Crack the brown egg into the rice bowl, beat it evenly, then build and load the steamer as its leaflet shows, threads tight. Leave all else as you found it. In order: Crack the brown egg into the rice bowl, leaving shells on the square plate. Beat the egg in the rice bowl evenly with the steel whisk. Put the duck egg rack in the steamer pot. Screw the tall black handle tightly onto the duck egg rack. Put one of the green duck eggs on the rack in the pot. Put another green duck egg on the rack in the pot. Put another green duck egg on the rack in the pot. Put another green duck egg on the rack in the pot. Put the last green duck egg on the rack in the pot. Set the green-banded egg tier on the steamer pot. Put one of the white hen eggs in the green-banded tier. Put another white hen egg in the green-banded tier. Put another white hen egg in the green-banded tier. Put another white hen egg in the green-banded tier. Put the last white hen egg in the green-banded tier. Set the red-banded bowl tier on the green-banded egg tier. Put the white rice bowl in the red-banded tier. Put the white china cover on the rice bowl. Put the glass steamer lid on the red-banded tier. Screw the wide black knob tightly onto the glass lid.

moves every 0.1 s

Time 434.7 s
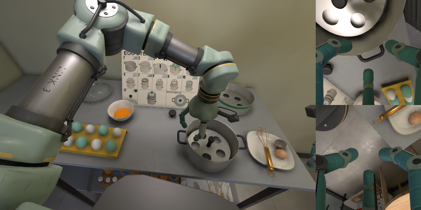C544 R605583288500600500598500518036t500474646i522513647m478513647e643527228 L532601325491600496500496400055t500536647i531482647m470482647e471516329 E514544

L431505500496488509500
L431505499496488509500
L431505500496488509500
L430506501497489509500
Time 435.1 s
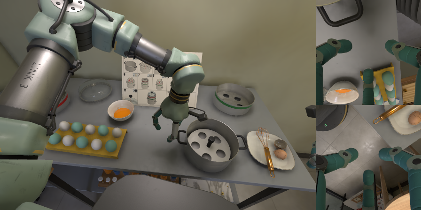C544 R605583288500600500598500518036t500474646i522513647m478513647e643527228 L508603326482598490515493401055t500536646i531482647m469482647e454515331 E514544

L431505501497489509500
L431506500496489509500
L431505500496488509500
L431506500496488509500
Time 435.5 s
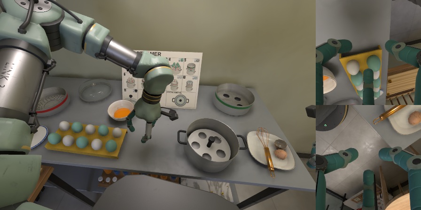C544 R605583288500600500598500518036t500474646i522513647m478513647e643527228 L484605326474595483529491405055t500536646i531482647m469482647e437515331 E514544

L432505501497489509500e451510493
L438505500497490508500e451517493
L448504500498491507500e456522494
L467503500e473516496
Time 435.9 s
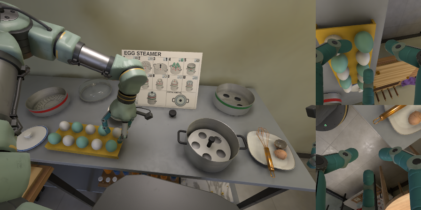C544 R606583288500600500598500518036t500474646i522513647m478513647e643527228 L462607326468592476542491410055t500536646i531482647m469482647e420520328 E514544

L484500499
L496499499
L500499499500500501500
hold
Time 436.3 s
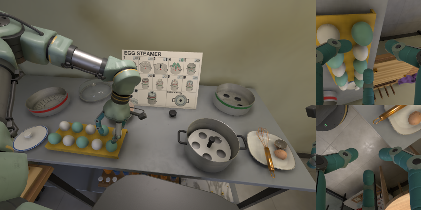C544 R606583288500600500598500518036t500474646i522513647m478513647e643527228 L458607326467591475544491411055t500536646i531482647m469482647e416522327 E514544

hold
L499499499
hold
L497505499
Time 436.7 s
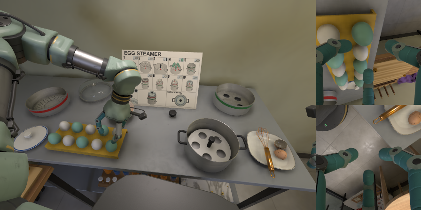C544 R606583288500600500598500518036t500474646i522513647m478513647e643527228 L458607327466591474544491411055t500536646i531482647m469482647e417522327 E514544

L494517499
L491529498
L491534497e493531506
L492532496e492532505
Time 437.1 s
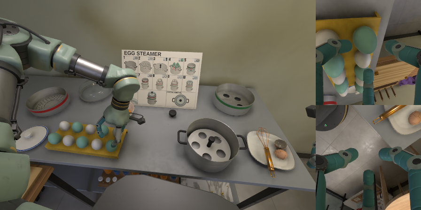C544 R605583288500600500598500518036t500474646i522513647m478513647e643527228 L456616326466590474544491411055t500536646i531482647m469482647e416527329 E514544

L493527495
L495519496
hold
hold
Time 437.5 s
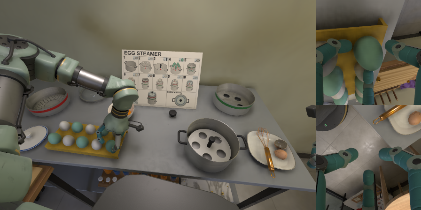C544 R606583288500600500598500518036t500474646i522513647m478513647e643527228 L454623325466591474544491411055t500536646i531482647m469482647e414535330 E514544

hold
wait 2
Lt500495500i495503500m505503500
hold
Lt500495500i495503500m505503500
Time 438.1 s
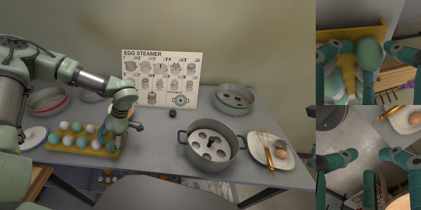C544 R606583288500600500598500518036t500474646i522513647m478513647e643527228 L454623325466591475544491411051t500534646i529483647m471483647e414535330 E514544

Lt500495500i495503500m505503500
Lt500495500i495503500m505503500
Lt500495500i495503500m505503500
Lt500499500i498501499m502501499
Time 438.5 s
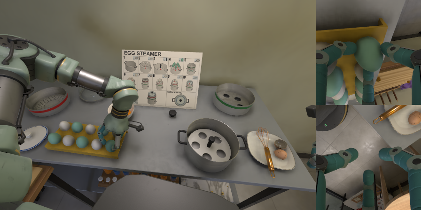C544 R606583288500600500598500518036t500474646i522513647m478513647e643527228 L454623325466591475544491411040t500528647i524486647m476486647e414535330 E514544

L499500499t500496498i494504497m506504497
Lt500493497i489506495m510506495
Lt500491497i487507495m512507495
Li488506495
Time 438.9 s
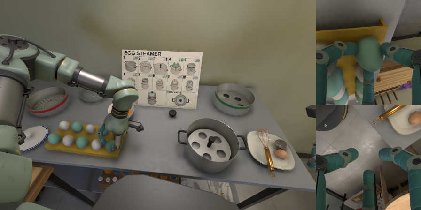C544 R606583288500600500598500518036t500474646i522513647m478513647e643527228 L454624325466591475544491411037t500528646i523487646m477487646e414535330 E514544

Lt500494498i492504497m508504497
hold
hold
L499488499
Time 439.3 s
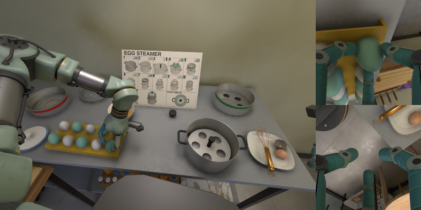C544 R606583288500600500598500518036t500474646i522513647m478513647e643527228 L454624325466591475544491411038t500528646i523487646m477487646e414535330 E514544

L501476499
L513465498500498500500
L527463496500495500500
L545469494500492500500i491505497m509505497
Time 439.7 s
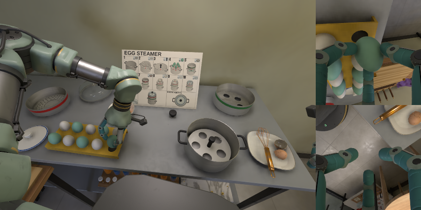C544 R606583288500600500598500518036t500474646i522513647m478513647e643527228 L460613325467591473547491412038t500527646i523487646m477487646e416529329 E514544

L557477493500490500500t500493497i490506496m510506496
L564484492499490500500t500492497i489506496m511506496
L566487492499489500500
L566487492500489500500
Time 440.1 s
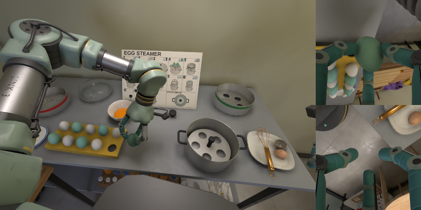C544 R605583288500600500598500518036t500474646i522513647m478513647e643527228 L482607322470590469558491419037t500527646i523487647m478487646e431528334 E514544

L565487492500489499500
L565486491500489499500
L564487491500489499500
L565487492500489500500
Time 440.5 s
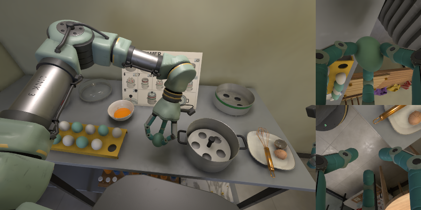C544 R605583287500600500598500518036t500474646i522513647m478513647e643527228 L506603319475590466568491427037t500527646i523487647m478487646e450529336 E514544

L565488492500489500500
L565490492500489499500
L565491491501489499500
L565493491501489499500
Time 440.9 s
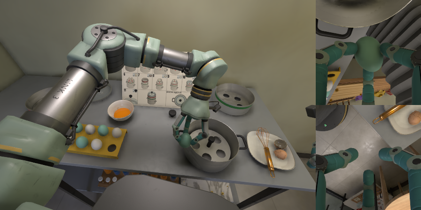C544 R605583287500600500598500518036t500474646i522513647m478513647e642527228 L529600316480590463577491437037t500527646i523487647m478487646e469531334 E514544

L564495491501489500500
L555501493500490499500i488506495m510507495
L543506494500493499500
L524507497500496499500
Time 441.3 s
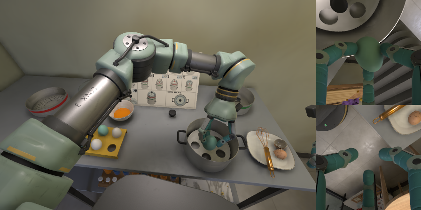C544 R605583288500600500598500518036t500474646i522513647m478513647e642527228 L548600314484590460584491446037t500527646i523487646m478487646e486534329 E514544

L510503498
hold
hold
hold
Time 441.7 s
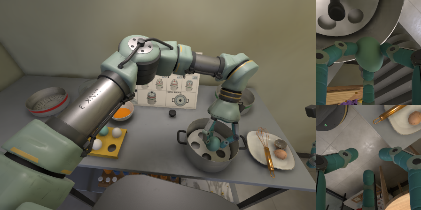C544 R605583288500600500598500518036t500474646i522513647m478513647e642527228 L550601314484590460584491446037t500527646i523487646m478487646e490535328 E514544

L499503499500495500500
L500506500500491500500
L500510500500488500500
L499510500500488500500
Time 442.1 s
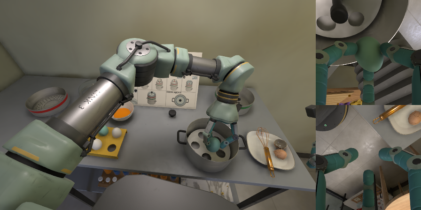C544 R605583288500600500598500518036t500474646i522513647m478513647e642527228 L550604314488590459589491455037t500527646i523487646m478487646e488537329 E514544

L499514500500489500500
L499518500500490499500
L499525500
L499529499
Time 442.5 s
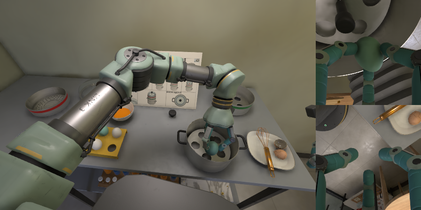C544 R605583288500600500598500518036t500474646i522513647m478513647e642527228 L550611314493590458593491465037t500527646i523487646m478487646e485542331 E514544

L499529499501499500500
L499526499m509507496
L498521499
L498515499500500500500
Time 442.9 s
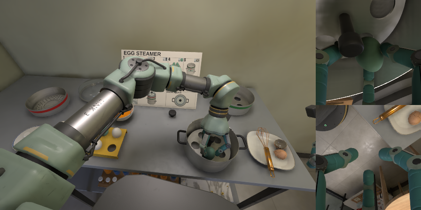C544 R605583287500600500598500518036t500474646i522513647m478513647e642527228 L550620314493591459593491465037t500527646i523487646m477488646e486549331 E514544

L498508498
hold
L499499499
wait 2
Lt500493498i492504497m508504498
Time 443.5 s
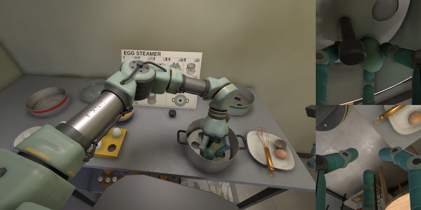C544 R605583287500600500598500518036t500474646i522513647m478513647e642527228 L550622314493591458593491465037t500527646i523487646m477488646e486550331 E514544

Lt500498499i497501499m503502499
Lt500501500i501500500m499500500
Lt500502500i502499500m498499500
Lt500502500i502499500
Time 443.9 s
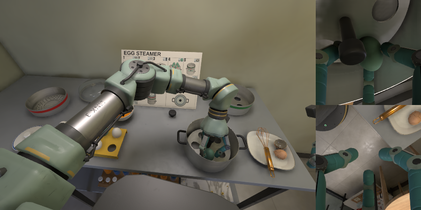C544 R605583288500600500598500518036t500474646i522513647m478513647e642527228 L550622314493591458593491465040t500529646i524486647m476487647e486550330 E514544

Lt500502500
L499498499t500501500i502499500m498499500
L499491502m498499500
L500482505
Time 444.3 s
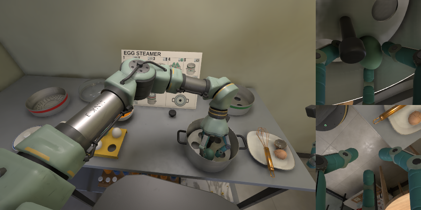C544 R605583288500600500598500518036t500474646i522513647m478513647e642527228 L551621315493591458593491465044t500530646i526485647m474485647e486550330 E514544

L500470508t500501500m499499500
L498462510
L491456509
L479456509500499499500
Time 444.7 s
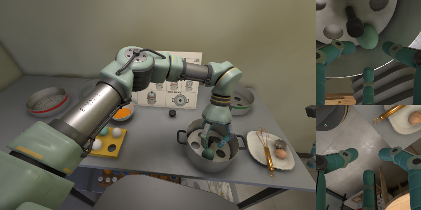C544 R605583287500600500598500518036t500474646i522513647m478513647e642527228 L550608318493591458593491465046t500531646i527485647m473485647e485542330 E514544

L461469510500498498500
L445485512501496496500
L435498514501496496500
L433502514501496496500
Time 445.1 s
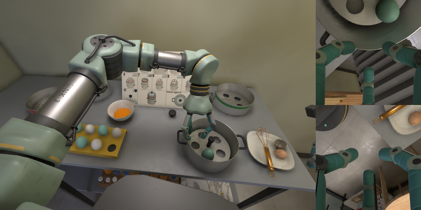C544 R605583288500600500598500518036t500474646i522513647m478513647e642527228 L532603323499591459594487469046t500531646i527485647m473485647e466537336 E514544

L433502515501496496500
L434502514501496496500
L434502514501496496500
L434502514501496496500
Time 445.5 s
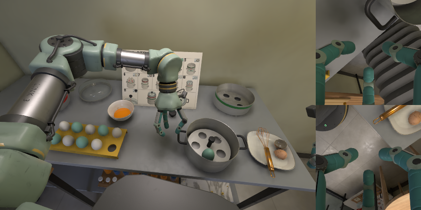C544 R605583287500600500598500518036t500474646i522513647m478513647e643527228 L512604328505592461595483473046t500531646i527485647m473485647e441537337 E514544

L433502514501496496500
L433502515500496496500
L433502515500497496500
L434502515501497497500
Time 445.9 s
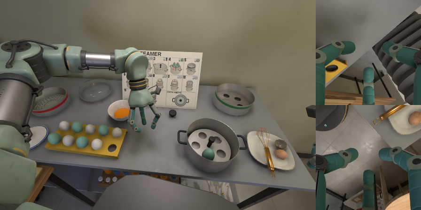C544 R606583287500600500598500518036t500474646i522513647m478513647e643527228 L487605334512591462595478478046t500531646i527485647m473485647e417539332 E514544

L434502514501496497500
L434502514501496497500
L434502514501496496500
L434502515501496496500
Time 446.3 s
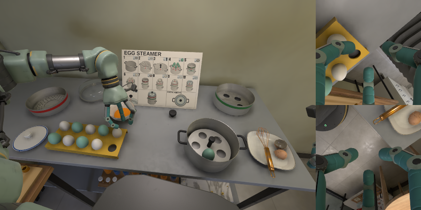C544 R606583287500600500598500518036t500474646i522513647m478513647e643527228 L467606339518591463595474482046t500531646i527485647m473485647e398540322 E514544

L434503514501496496500
L436502514501496496500
L442502513501497497500e475500476
L451501510501497497500
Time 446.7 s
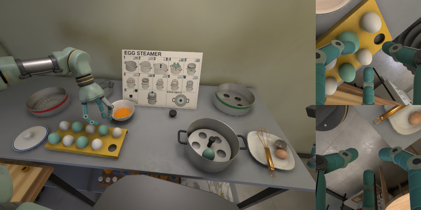C544 R606583288500600500598500518036t500474646i522513647m478513647e643527228 L443607345525591466594469486046t500531646i527485647m473485647e386541311 E514544

L469500506
L486499502
hold
hold
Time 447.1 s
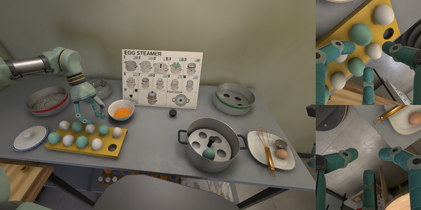C544 R606583288500600500598500518036t500474646i522513647m478513647e643527228 L437607347526590466594468487046t500531646i527485647m473485647e383541308 E514544

hold
hold
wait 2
L501498499
hold
